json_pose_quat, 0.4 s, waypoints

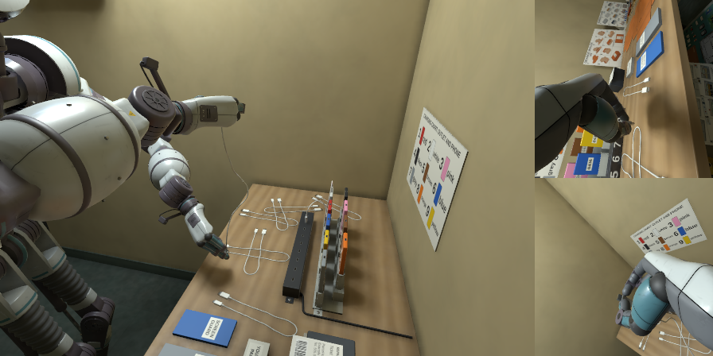R 572 -20 532, 3 96 -27, 100 -4 -1, 3, tips 24 41 133, 27 71 136, 9 56 79. L 561 -15 77, 65 -1 -76, -21 96 -19, 0, tips 22 -46 153, 25 -68 155, 8 -54 82. Base. Camera 611 -797 718, 9 89 -44, 100 -10 2
{"right": {"position": [0.572, -0.020, 0.532], "rotation": [0.422, -0.577, -0.551, -0.431], "gripper": 0.003, "thumb": [0.024, 0.041, 0.133], "index": [0.027, 0.071, 0.136], "middle": [0.009, 0.056, 0.079]}, "left": {"position": [0.561, -0.015, 0.077], "rotation": [0.341, -0.132, 0.929, -0.056], "gripper": 0.000, "thumb": [0.022, -0.046, 0.153], "index": [0.025, -0.068, 0.155], "middle": [0.008, -0.054, 0.082]}, "base": [0.000, 0.000, 0.000]}

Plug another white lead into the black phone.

{"right": {"position": [0.635, -0.013, 0.591], "rotation": [0.355, -0.648, -0.463, -0.490], "gripper": 0.000, "thumb": [0.025, 0.049, 0.130], "index": [0.028, 0.064, 0.132], "middle": [0.009, 0.055, 0.079]}, "left": {"position": [0.617, 0.007, 0.156], "rotation": [0.319, -0.278, 0.906, -0.005], "thumb": [0.023, -0.059, 0.149], "index": [0.027, -0.055, 0.151], "middle": [0.008, -0.055, 0.079]}}
